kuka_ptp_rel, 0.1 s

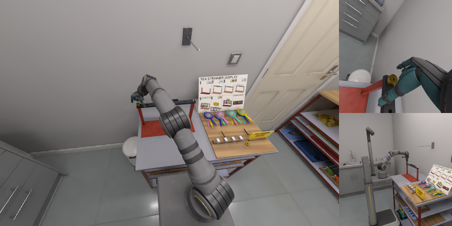R joints -31 46 -20 57 46 54 -57, 596 277 1046, 1 1 -100, 54 84 1, 59, tips 13 -10 104, 12 89 104, 5 36 62. Torso joints 581. Base. Head -8 47. Camera 19 148 1553, 67 -10 -73, -14 -99 0

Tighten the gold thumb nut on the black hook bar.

PTP_REL {A1 0.14, A2 0.29, A3 -0.01, A4 -0.50, A5 0.01, A6 0.19, A7 0.10}
GRIP(44.9)
SET_thumb({thumb_x 0.0, thumb_y 2.7, thumb_z -3.8})
SET_index({index_x 0.0, index_y -3.2, index_z -4.9})
